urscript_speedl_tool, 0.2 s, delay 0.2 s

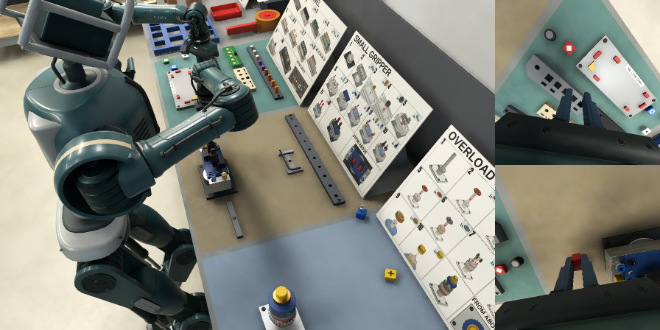R -160 867 1056, 0 100 0, 29 0 -96, 15. L -203 828 1329, 0 100 0, -73 0 69, 20. Base. Camera 938, -5 69 72, 100 7 0

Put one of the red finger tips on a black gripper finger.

speedl(in_tool([-0.042, 0.135, -0.186, 0.01, 0.01, 0.04]), a=5) # right
rq_move(254) # right
speedl(in_tool([0.000, 0.000, 0.000, 0.00, 0.00, 0.00]), a=5) # left
rq_move(209) # left
set_base([0.000, 0.000, 0.00])
